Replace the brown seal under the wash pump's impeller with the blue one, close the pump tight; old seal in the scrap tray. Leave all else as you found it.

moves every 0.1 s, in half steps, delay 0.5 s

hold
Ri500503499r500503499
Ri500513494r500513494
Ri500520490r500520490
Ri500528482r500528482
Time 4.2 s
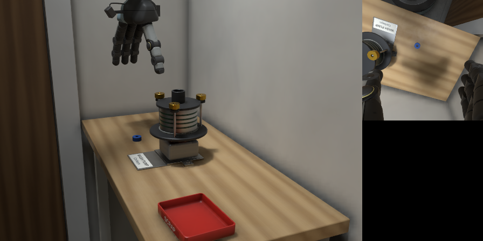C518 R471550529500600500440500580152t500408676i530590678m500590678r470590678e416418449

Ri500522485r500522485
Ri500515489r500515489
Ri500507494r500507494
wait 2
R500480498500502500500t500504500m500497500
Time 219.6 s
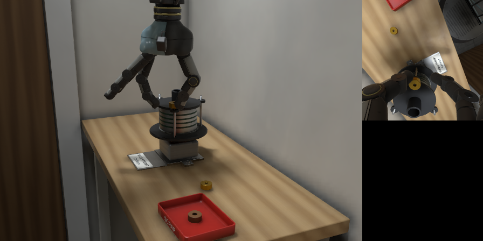C518 R493562470497600501401497514032t500471676i530624658m500526678r470624657e420415425

R437498512m500490497
R436496485m500498500r500501499
R466500462m500502501
R478504448
R477504445t500508499
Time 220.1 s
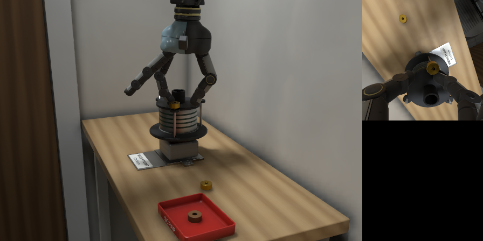C518 R501563479496600500401496514036t500473676i530625657m500532679r470624658e429419429

R512502465t500512498m500501500
R559502489t500513498
R562504514t500506499
R537502535t500501500
R520498550t500498500
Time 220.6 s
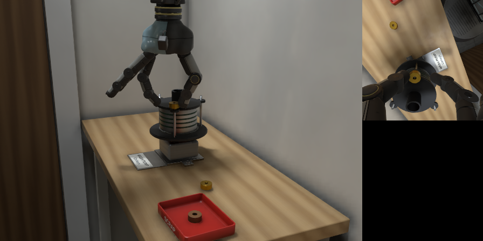C518 R491562473497600501401497514040t500462677i530625657m500525678r470625657e420415427

R520498552m500491498
R482500534t500498500m500487497
R438500510m500490498
R436498485m500498500
R465500464m500502501
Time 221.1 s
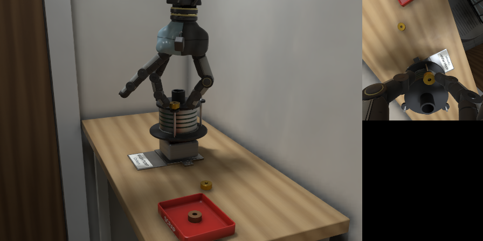C518 R500562474496600500401496514038t500474676i530625657m500536680r470625657e427418427

R478502448
R470502446t500508498
R475502469t500512498m500501500
R489504492t500512498
Rt500509498
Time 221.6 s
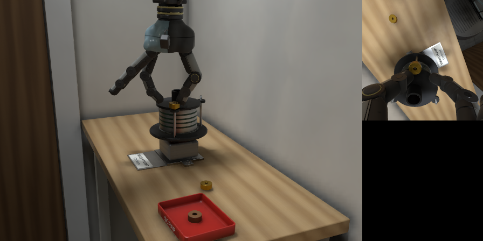C518 R492562479498600501401498513033t500467677i530625657m500524678r470625657e423417429

Rt500507499
R506500501
R539500498t500503500
R569500499t500501500
R562500516t500498500
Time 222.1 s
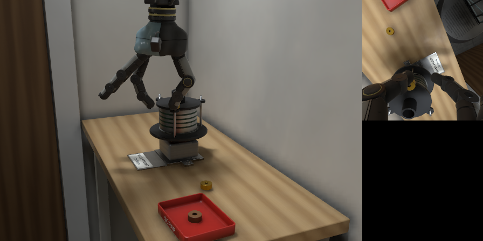C518 R488563470497600501401497514030t500472676i530625657m500526678r470625657e418414425

R537500536t500495501
R522498550t500495501
R518502552m500491498
R480504533m500488497
R438500510m500491498
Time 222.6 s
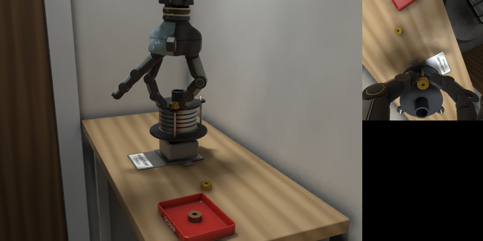C518 R498563470496600500401496514025t500477675i530625657m500526678r470625657e423416425

R438496484t500499500m500498500
R465500464m500501501
R478504448m500502501
R477504445t500507498
R512504463t500512498m500501500
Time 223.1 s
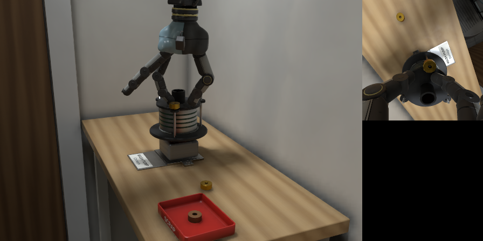C518 R498563480496600500401496514029t500473676i530625657m500525678r470625657e429419429

R559502489t500512498
R562502514t500505499
R535500536t500501500
R520498550t500498500
R520502552m500492498
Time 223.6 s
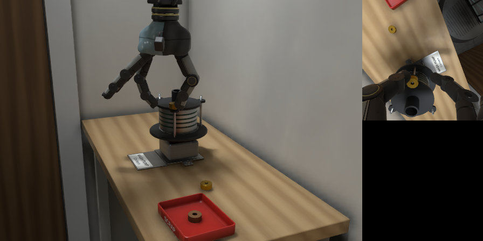C518 R490562470497600501401497514035t500466677i530625657m500525678r470625657e419415426

R482504534m500489498
R438500510m500491498
R436496485m500498500
R465500464m500501500
R478504448t500502500
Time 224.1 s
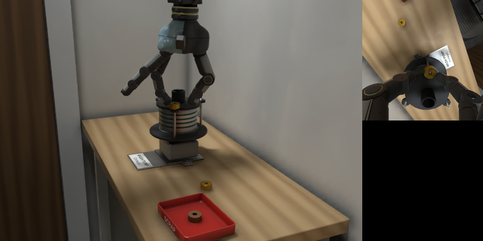C518 R501562478496600500401496514037t500473675i530625657m500534680r470625657e428419428

R475504443t500507499
R500506464t500511498
R535504486t500511498
R535502496t500506499
R512500498t500501500
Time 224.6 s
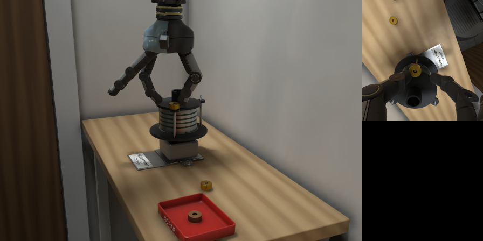C518 R492562476498600501401498513037t500464677i530625657m500525678r470625657e422416428

Rt500498500
hold
R503500496t500497500m500502500
R509494485500504500500
R521494471500508500500
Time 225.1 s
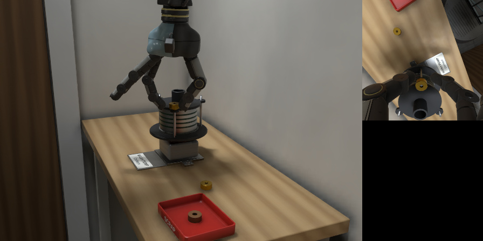C518 R495563469496600501401496514028t500474675i530625657m500526678r470625657e423416425

R534518453500512498500
R544544440500514498500e537516496
R547560439498516498500e549524498
R544566442499518496500e554526495
R540568444499518496500
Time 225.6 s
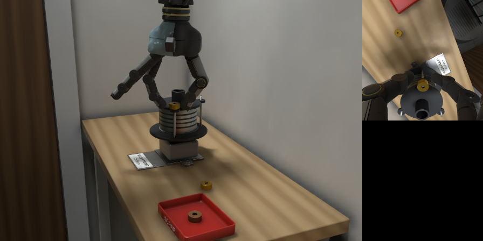C518 R496562467496600501401496516033t500471675i530625657m500527678r470625657e423416425

R537570447499516496500
R529568460499512496500
R519558473498510498500
R508534487498506498500
hold
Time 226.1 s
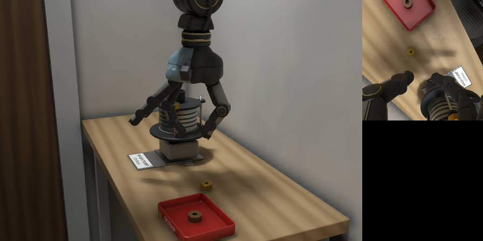C518 R508576452498600501405498530033t500471675i530625657m500528678r470625657e433421423

hold
hold
R500524502
R500544502
R500550500
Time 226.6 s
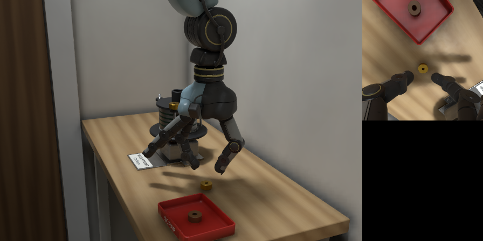C518 R514590444500600500408500539033t500471675i530625657m500528678r470625657e446428422

R498540500
R498524500
hold
hold
Rt500501500m500499500
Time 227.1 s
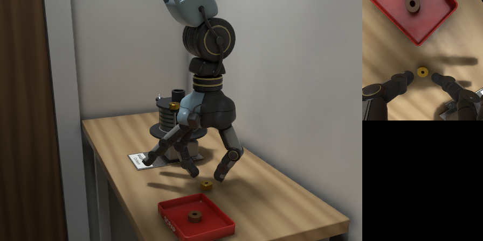C518 R513596444500600499408501539033t500471675i530625657m500528678r470625657e449431423

Rt500504500m500496500
hold
Rt500504500m500496500
Rt500504500m500496500
Rt500504501m500496501
Rm500496500
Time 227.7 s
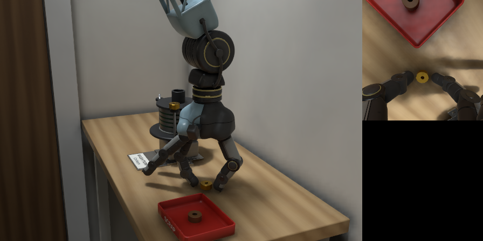C518 R513600444501600500408501539033t500471675i530625657m500527678r470625657e453434424

Rt500501500m500499500
Rt500503498i500497503m500494497r500497503
Rt500506497i500493506m500490496r500493506
Ri500493506m500489496r500493506
Rt500507498i500492506m500489497r500492506
Ri500492506r500492506
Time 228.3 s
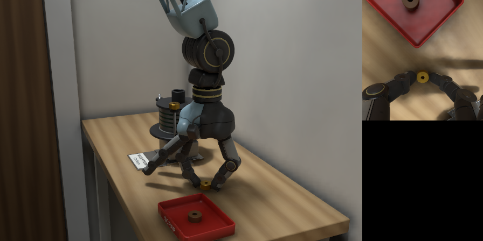C518 R513600444501600500408501539023t500476676i530625657m500522678r470625657e453434424

Ri500492506r500492506
Ri500492505r500492505
R500494500i500492505r500492505
R500470500i500492505r500492505
R500440500i500492505r500492505
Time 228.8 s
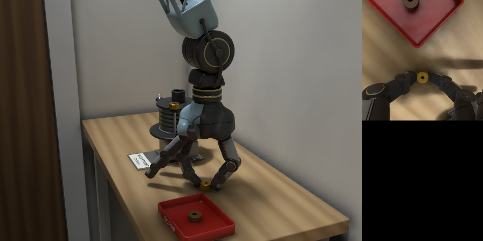C518 R513600444501600500408501539020t500477675i530618663m500521677r470618663e453434424

R500414500i500493504r500492504
R500402500
R500398500
R498398502500506502500i500498501r500496502
R497400508500528502500
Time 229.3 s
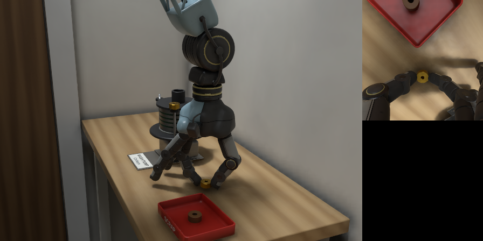C518 R513598444501600499408501539020t500477675i530606671m500521678r470606671e451432423

R493402515500550500500
R485408532500562500500
R478414547500564500500
R472426560500564500500
R466440571500562502500
